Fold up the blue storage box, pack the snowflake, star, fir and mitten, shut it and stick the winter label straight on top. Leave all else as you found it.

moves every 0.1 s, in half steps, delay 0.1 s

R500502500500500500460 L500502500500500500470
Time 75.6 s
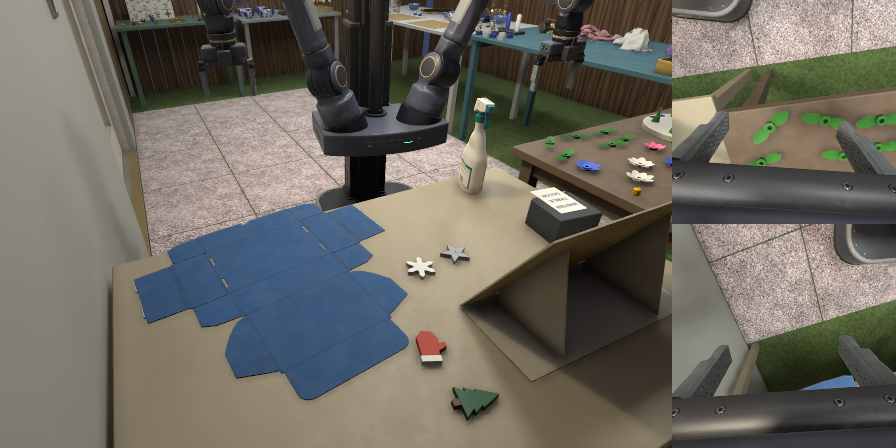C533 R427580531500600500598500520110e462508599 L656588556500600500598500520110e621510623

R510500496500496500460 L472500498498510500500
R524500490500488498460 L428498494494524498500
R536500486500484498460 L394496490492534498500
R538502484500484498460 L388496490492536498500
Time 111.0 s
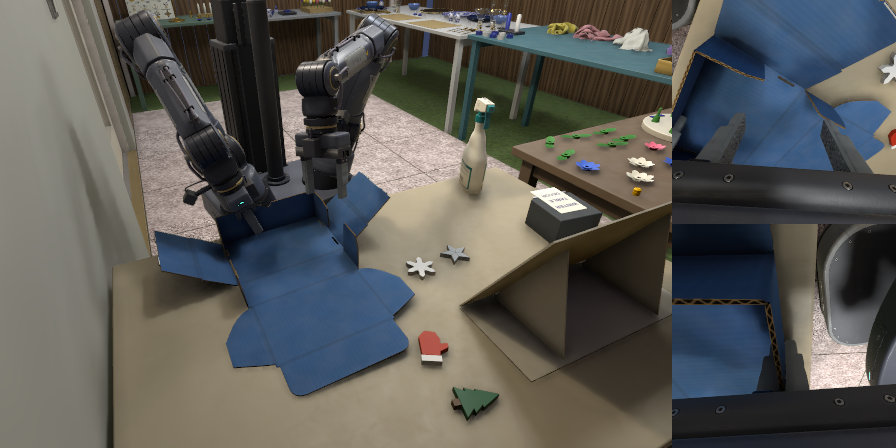C533 R451637449526596509458502591003e394537493 L494609437501598479578486439077e524549521

L546524418518522508500
L542542428516520506500
L532562446512516504500
L520582466
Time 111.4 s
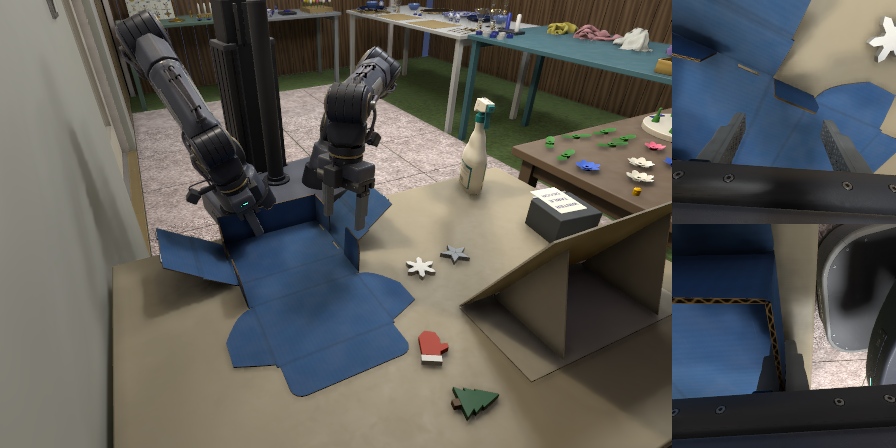C533 R451637449526596510458502591003e394537493 L502618422494599492569498427077e522564503

L510592486502502500500e520536480
L502570498
L500532500
hold
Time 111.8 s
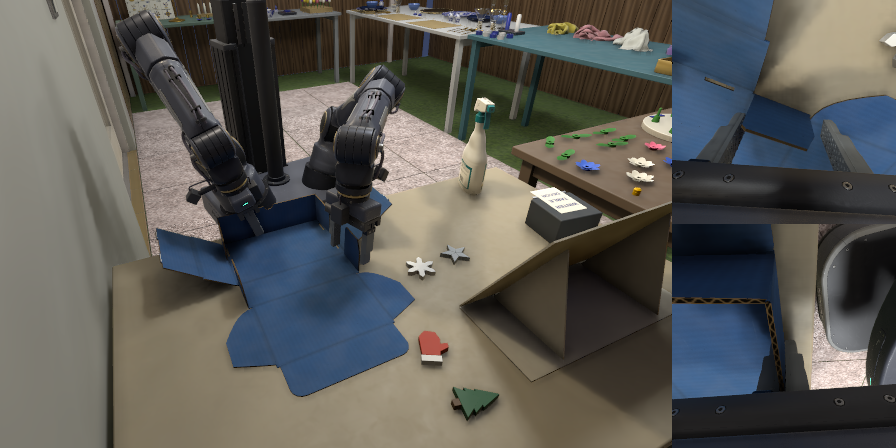C533 R451637449526596510458502591003e394537493 L503631420494600493568499427077e525570500

hold
hold
hold
L494484516500504500500
L486468532500510500500
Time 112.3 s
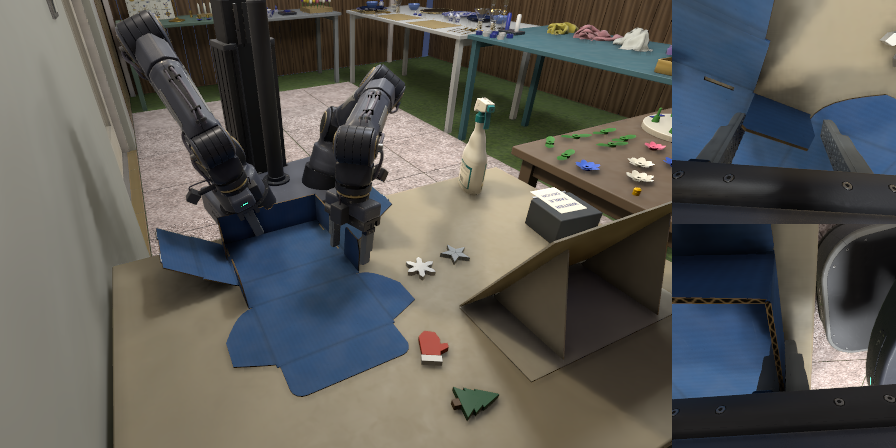C533 R451637449526596510458502591003e394537493 L503630421494600493567499426077e525568501

L484460542500516500500
L484462546502520500500
L482466552502522502500
L480476554502522502500
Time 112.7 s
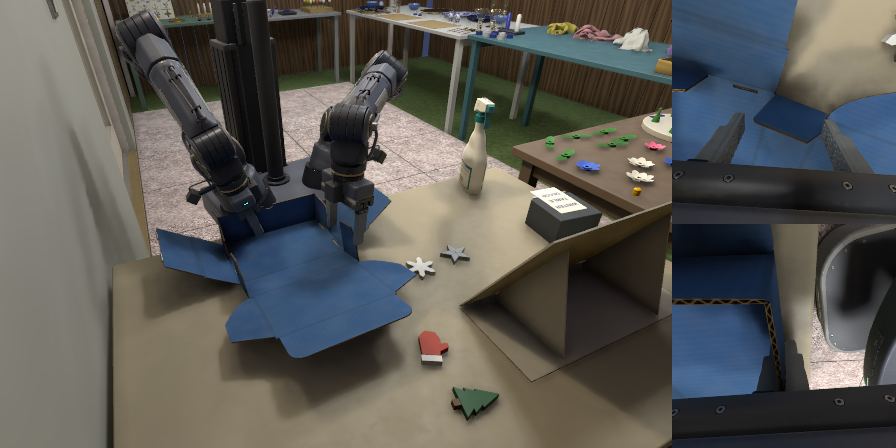C533 R451637450525596511456502590003e394537493 L500622430493600493557498418079e528561508

L480486558504524500500
L478494560504524500500
L478504556502518502500
L478510554502510502500
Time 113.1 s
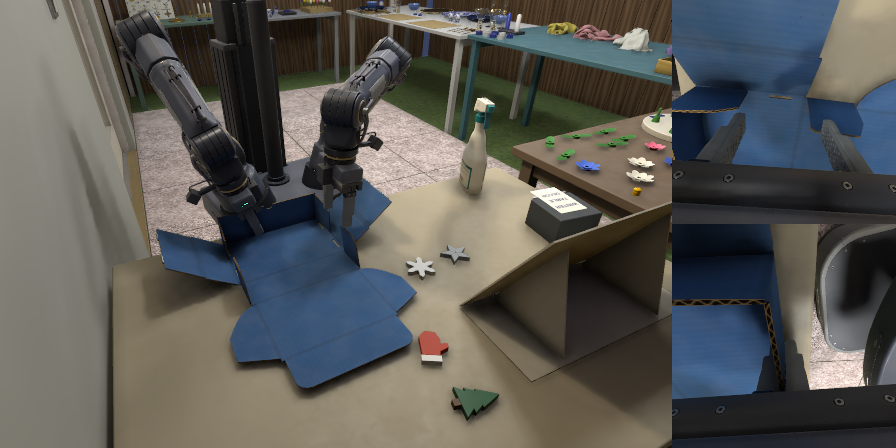C533 R451637450525596511456502590003e394537493 L496620442492600495544499410077e531555516

L482520542
L488526528
L492522518
L492522514502502500477
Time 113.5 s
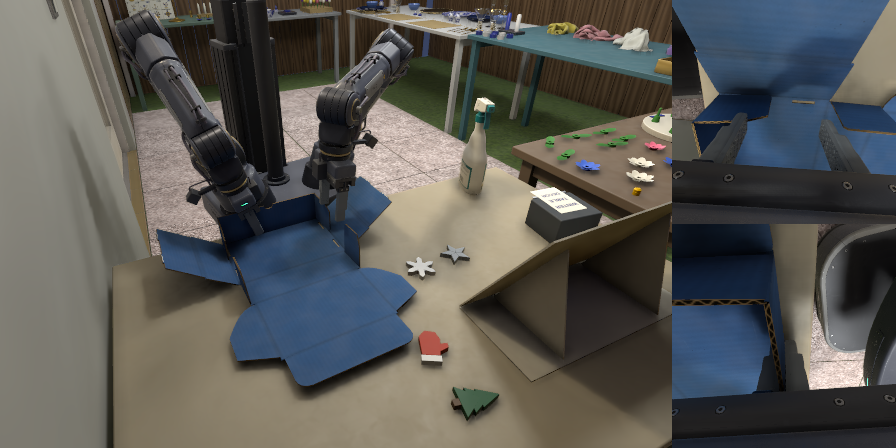C533 R451637450526596510456502590003e394537493 L494621447492600495543499410072e532553520

hold
hold
hold
hold
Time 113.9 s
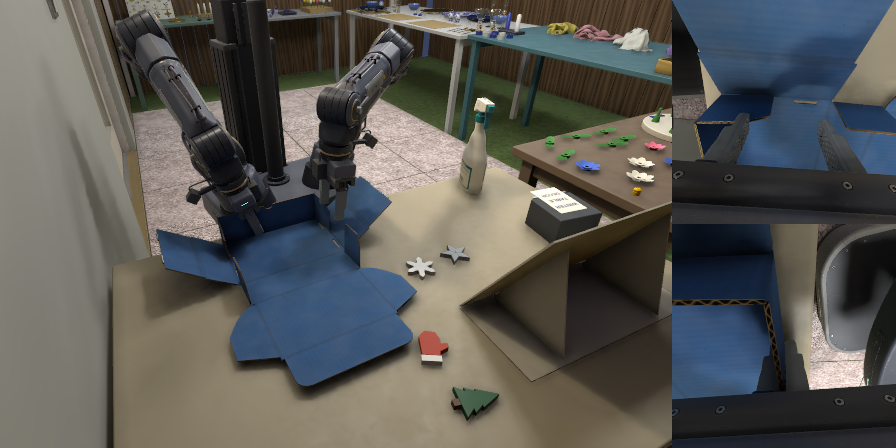C533 R451637450525596511456501590003e395537493 L493622448491600497542501409055e532553520

hold
L502518498
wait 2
L504482492498498496500
L510450482498498492527
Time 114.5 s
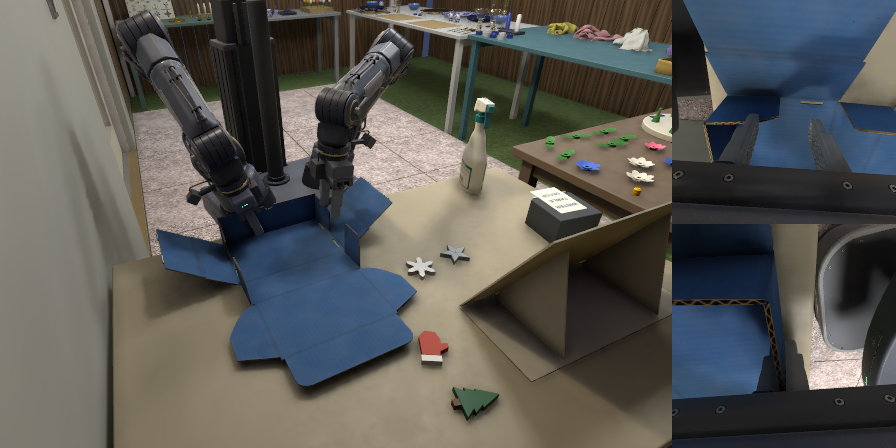C533 R451637450525596512456500590003e395537492 L493622449491600497542501409050e532553520

L522442458498498492500
L534462434498498492538
L544486418500496492500
L542502420500498490500
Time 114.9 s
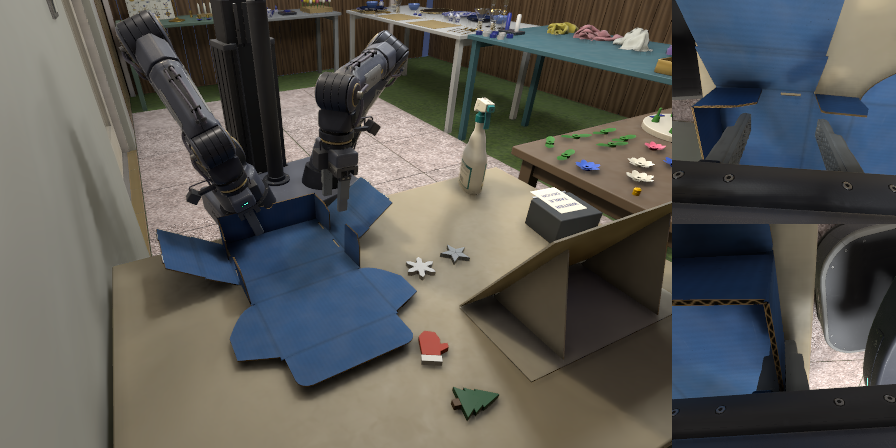C533 R451637450525596511456502590003e394537493 L498612438496600496543498410080e526557512

L538528430500498492500
L526552450498498494500
L518576472
L506582490
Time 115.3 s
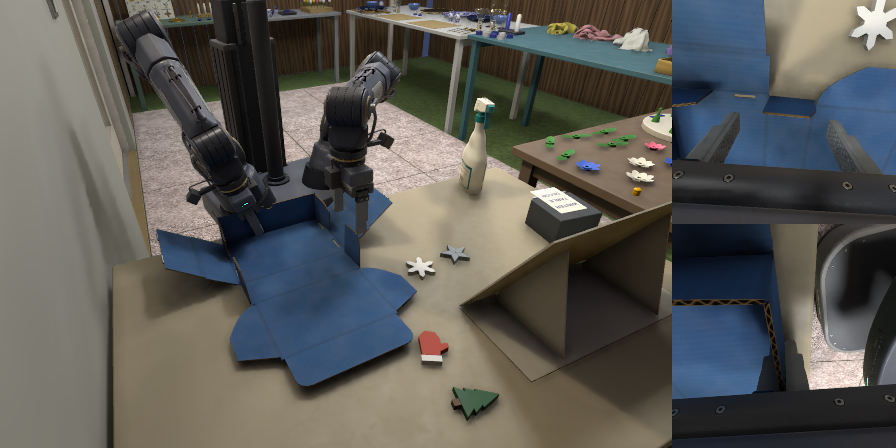C533 R451637450525596511456502590003e394537493 L505619425501600496545496411088e523565503

L502556500
hold
L500502502500500500500
hold
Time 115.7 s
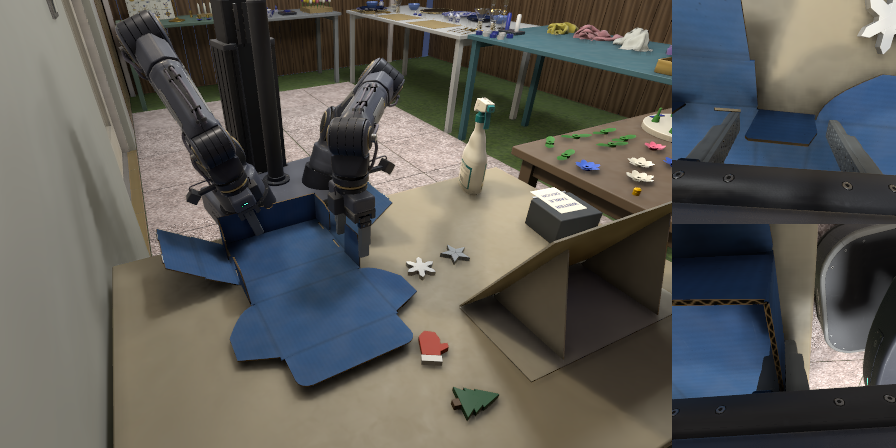C533 R451637450525596511456502590003e394537493 L505628425502600496545496411088e525566502

L498500502
L492490516
L484480532502500500500e510480520
L480472538502500502500
L480472540504500502488
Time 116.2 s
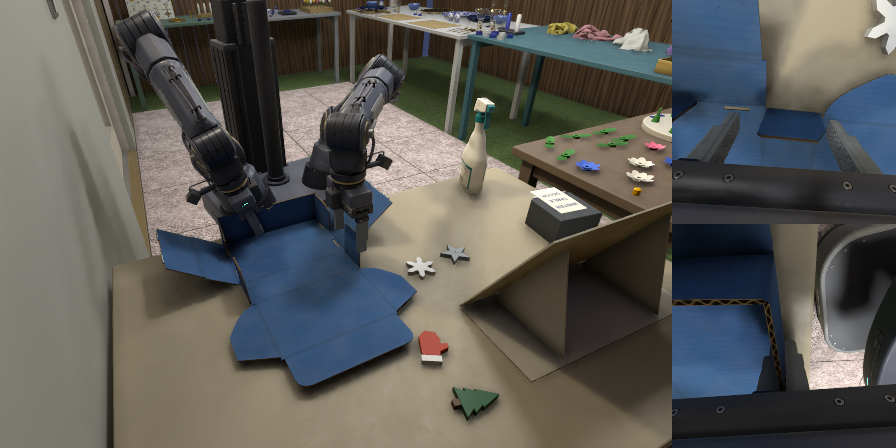C533 R451637450525596511456502590003e394537493 L503625429502600497545496411089e526563506

L476476544
L474480546504502502500
L474488548506502502500
L472500552
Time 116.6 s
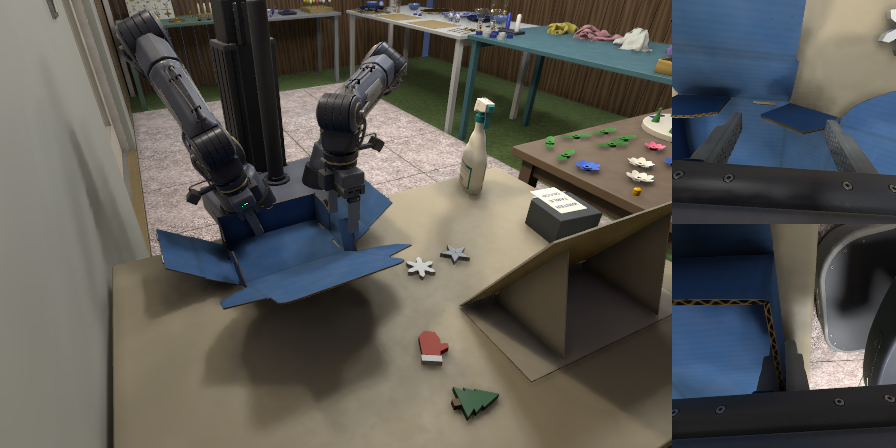C533 R451637450525596511456501590003e394537493 L499619437501600497544496410078e527557512

L472510552506500504500
L474520550
L480530542
L484538532506500502473
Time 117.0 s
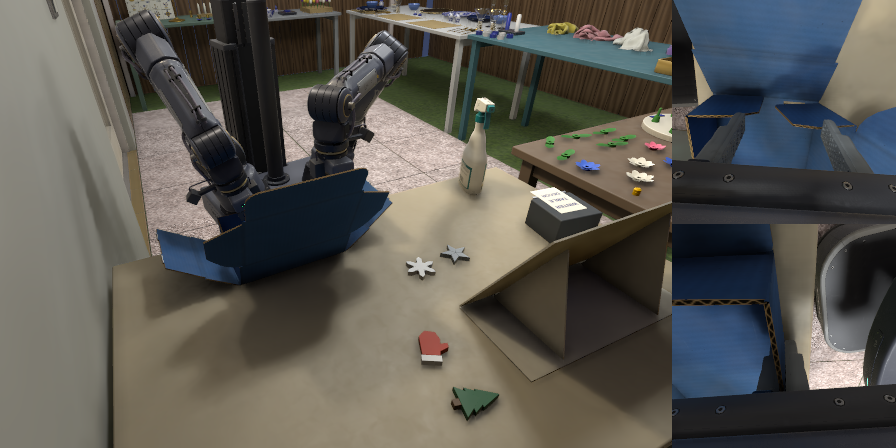C533 R451637450525596511456502590003e394536493 L494619446500600498544498410077e528552518

L492534518
hold
L502524498502500500500
hold
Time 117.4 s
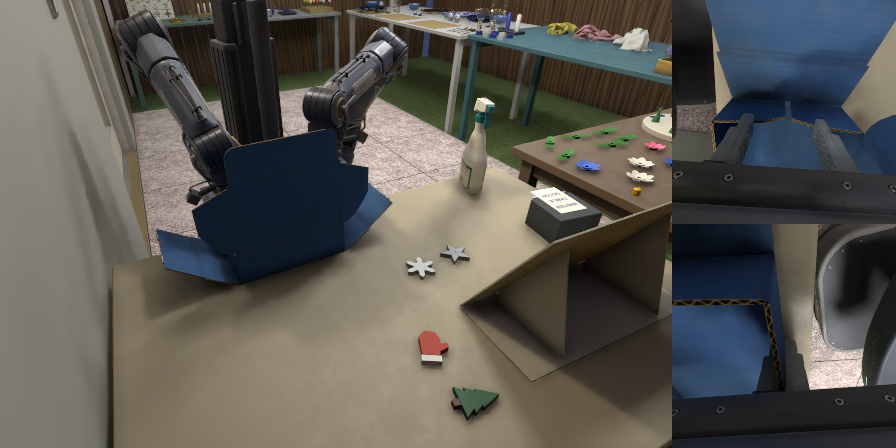C533 R451637450524596513456499590003e396536492 L492622450499600501544501410053e529552518

hold
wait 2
R502514500496502498527
hold
hold
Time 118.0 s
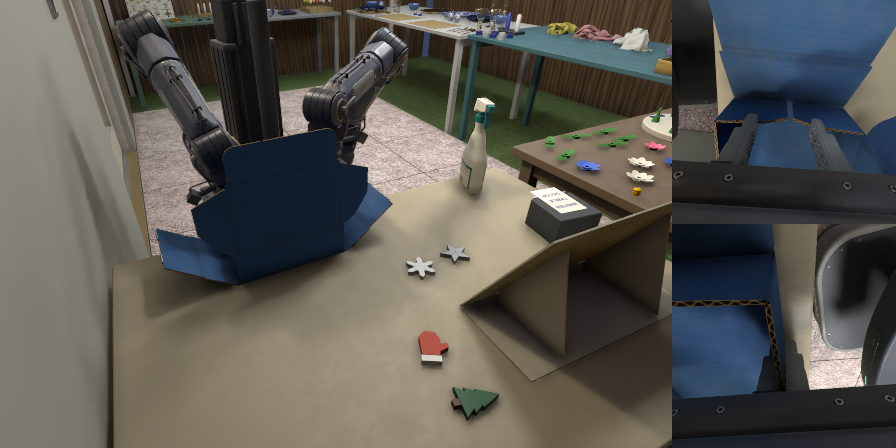C533 R451637450524596513457499590003e396537491 L492622450499600501544501410052e528552518

hold
R504508498496502498500
hold
R500494496498508496500
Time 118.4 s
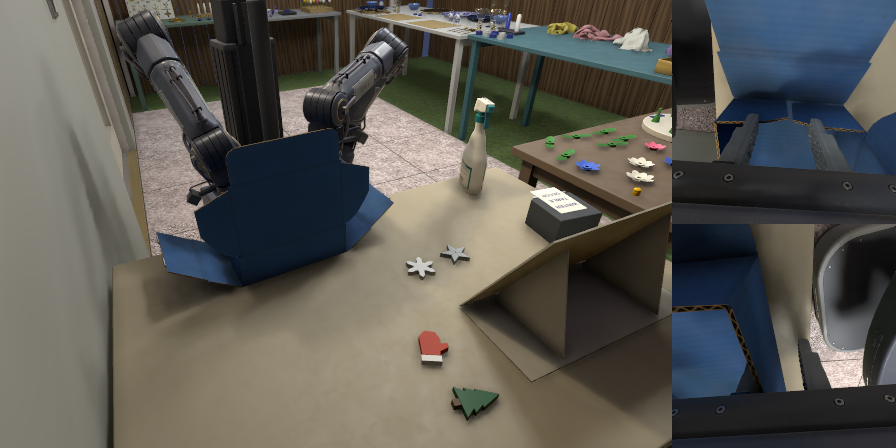C533 R451637450525596511458500591028e395537492 L492622450499600500544501410051e528552518

R494470492498522492500
R486448492496534490500 L504520498498500498507
R484438492496536490500
R484438492496536490500
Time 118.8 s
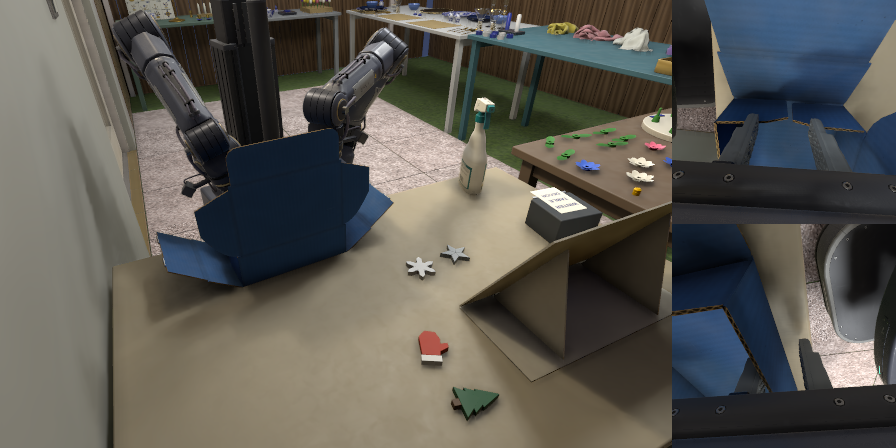C533 R449630449531595504474505596030e386538501 L492622450499600500544500410051e529552518

R482440492496538490500
R474448492496538490500 L506520498500500498500
R466462490498536490500
R454476490498536490500
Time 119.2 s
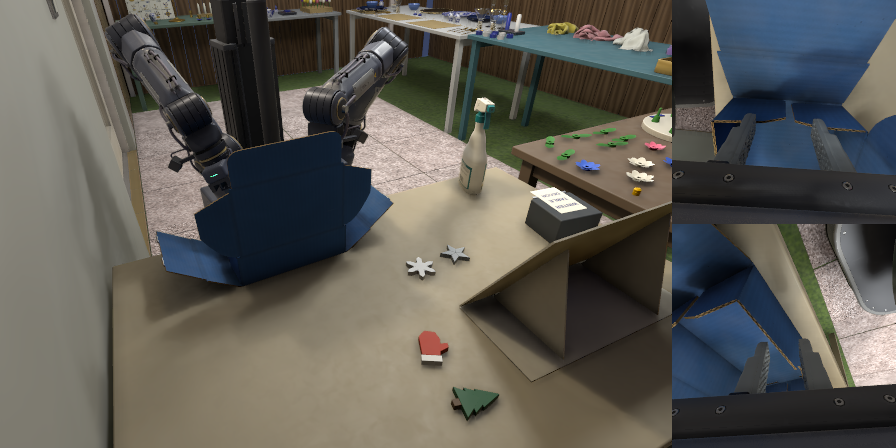C533 R444618447537592492501508600030e377542513 L492621450500600500544500410056e528552518

R442490488496536490500
R434498488496538490500
R432500488496538490500
R432500488496536492500
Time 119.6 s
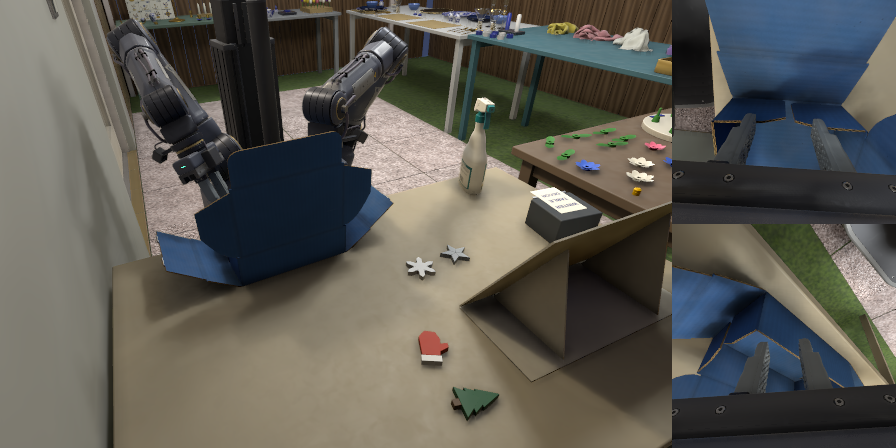C533 R432615445540589479529509595030e373546526 L492621450500600499544499410056e528552519

R432502486496536492500
R436508482496536492500
R438518478496538490500
R442530474496538490500
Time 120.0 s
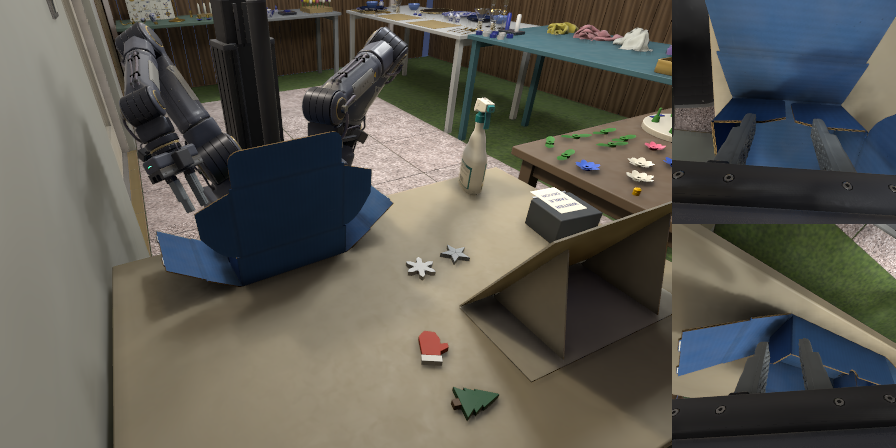C533 R418616442539586466553509584030e374548535 L492621450500600499544499410056e528552519

R446542468496538490500
R448548464498538492530
R450552462498538492500
R454550460496536490500
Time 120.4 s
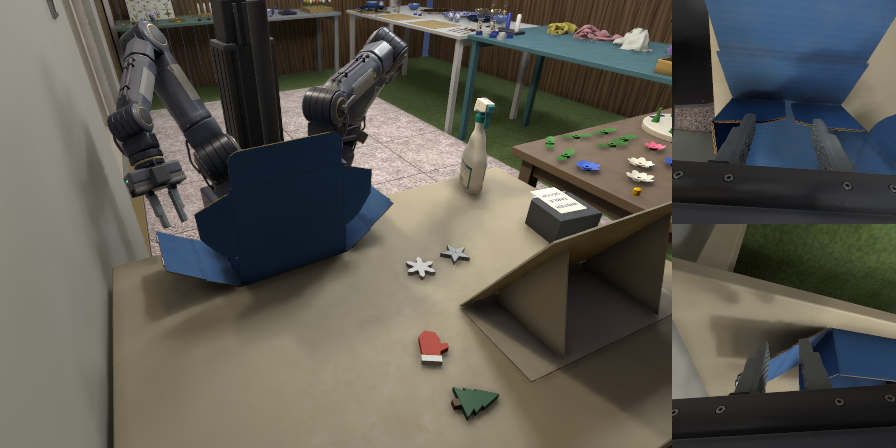C533 R406624435534582454575506566030e376545532 L492621450500600499544499410056e528552519

R462548456494536490500
R478544446494532490500
R506538434492522486500
R520526442492510490500
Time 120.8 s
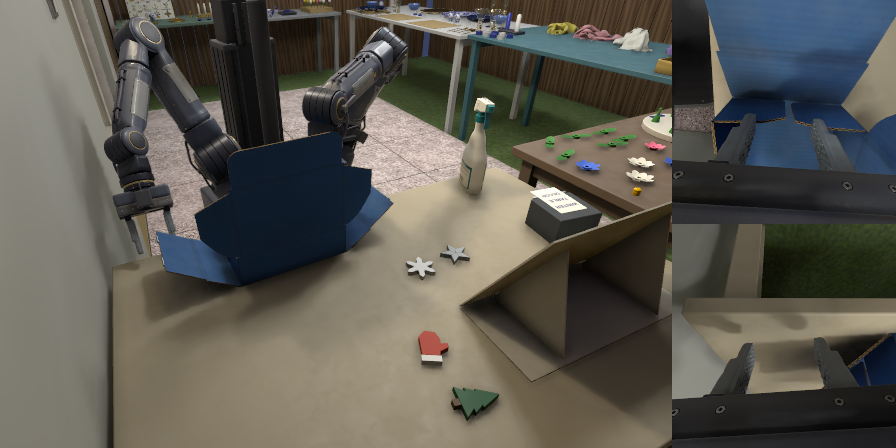C533 R400634425528578444588502547060e375543519 L492621450500600499544499410056e528552519

R514514466494504496500
hold
hold
hold
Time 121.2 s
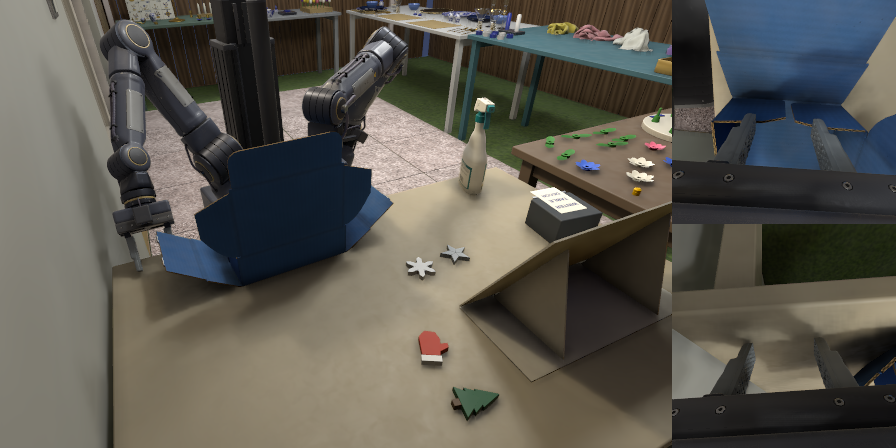C533 R402636419529574440590500544060e373544514 L492621450500600499544499410056e528552519

R526474508506498488500
R550448516512498476500
R560434520514498474500
R562434518512498476500
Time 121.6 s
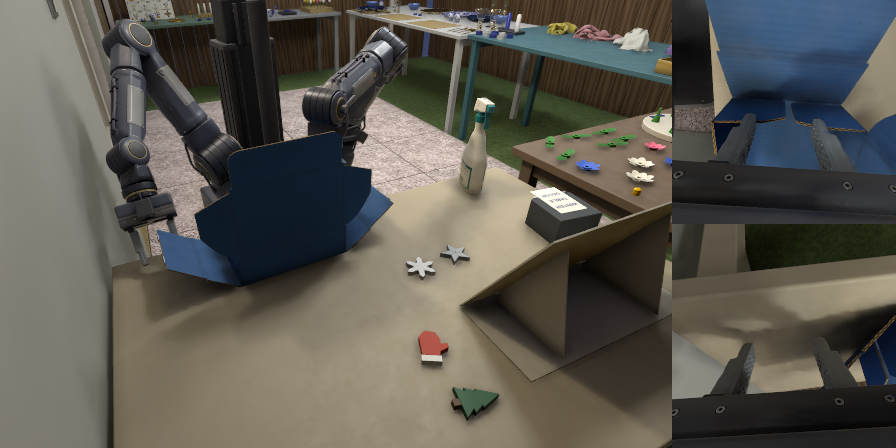C533 R408629421538574444589488544060e375544519 L492621450500600499544499410056e528552519

R562440508510498480500
R562444494508498486500
R558458468504498492500
R556474448
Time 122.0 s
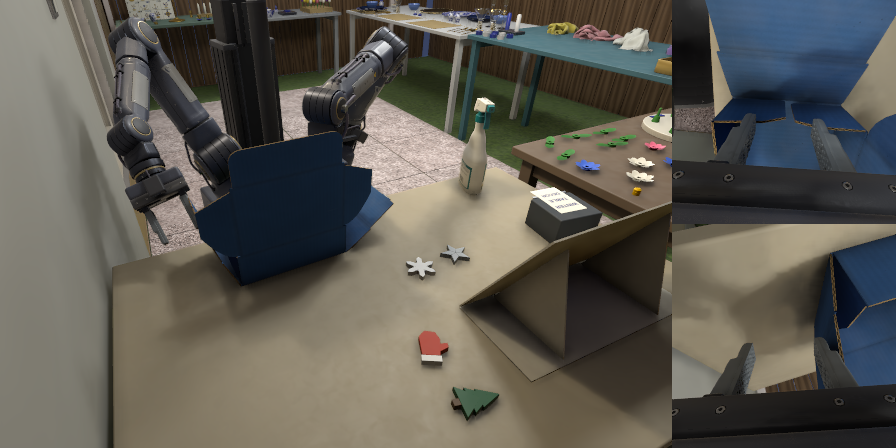C533 R421616421547572449586475544059e377542519 L492621450500600499544499410056e528552519

R562486450498500504500
R566494470496500510500
R568502500494500516500
R566514524494500520500
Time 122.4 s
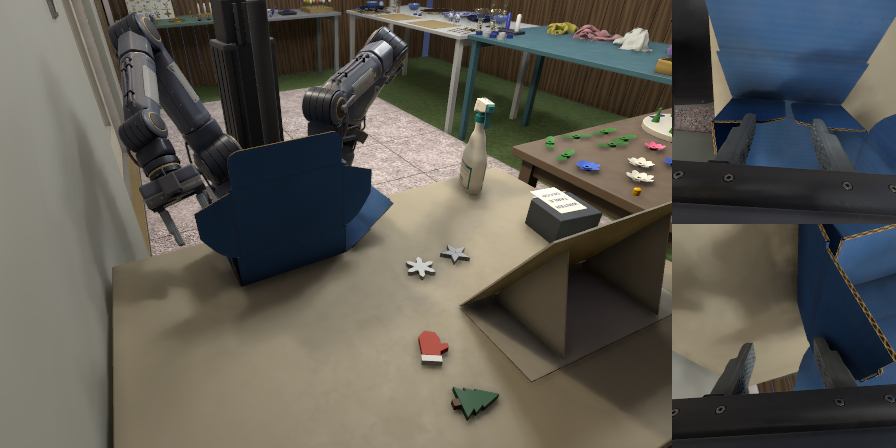C533 R434614413544574449587479545059e383539510 L492621450500600499544499410056e528552519

R552540530492500524500
R540566524494498526480
R526576516500498528500
R512574510506498530500
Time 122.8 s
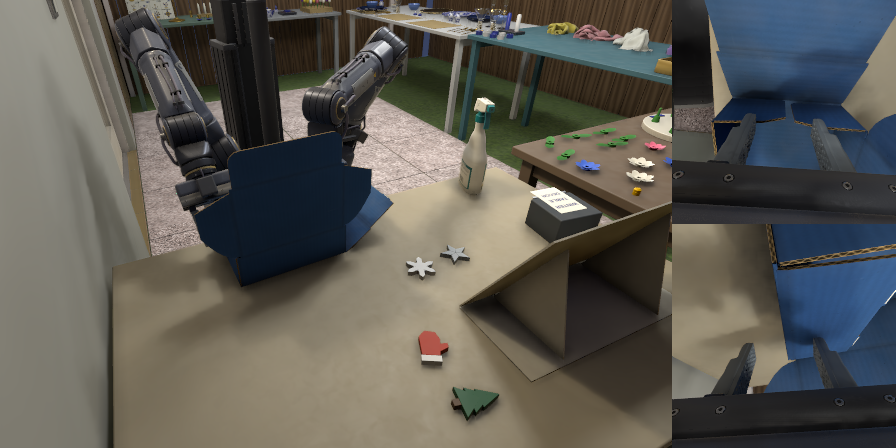C533 R443622417531578445589497545059e390536504 L492621450500600499544499410056e528552519

R502568504510500532500
R496558500512502532500
R496536500508502524500
R496516500
